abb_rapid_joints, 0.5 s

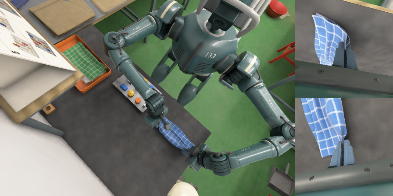R joints 93 14 -94 92 -85 66 -6, 444 72 48, 3 34 -94, 99 -12 -2, 4. L joints 105 59 -111 97 -65 73 -65, 463 257 49, -5 -34 -94, 99 -12 -1, 3. Torso joints 254. Base. Camera 668 26 800, -37 -10 -92, -60 78 16
T_ROB_R: MoveAbsJ [92.9,14.4,-94.5,92.3,-84.5,66.5,-5.7], vmax, fine, tool0;
T_ROB_R: g_MoveTo 3.7;
T_ROB_L: MoveAbsJ [105.1,59.1,-110.9,96.9,-64.6,72.6,-65.0], vmax, fine, tool0;
T_ROB_L: g_MoveTo 2.9;
Set_torso [253.8];
Set_base [0.0,0.0,0.0];

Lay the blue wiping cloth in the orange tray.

T_ROB_R: MoveAbsJ [98.1,15.7,-90.2,93.4,-80.0,71.5,-5.4], vmax, fine, tool0;
T_ROB_R: g_MoveTo 4.0;
T_ROB_L: MoveAbsJ [111.8,58.7,-109.3,97.2,-61.2,78.4,-61.9], vmax, fine, tool0;
T_ROB_L: g_MoveTo 4.0;
